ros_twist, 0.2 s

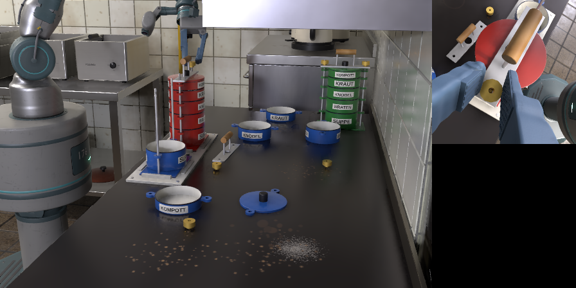R 483 118 256, 9 -55 -83, -98 -18 1, 23. Base. Camera 770 -1426 505, -12 94 -32, 99 13 0

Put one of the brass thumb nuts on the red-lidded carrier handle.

twist: {linear: {x: 0.000, y: -0.001, z: -0.027}, angular: {x: 0.00, y: 0.00, z: 0.00}}
gripper: {position: 0.000}
cmd_vel: {linear: {x: 0.000, y: 0.000}, angular: {z: 0.00}}
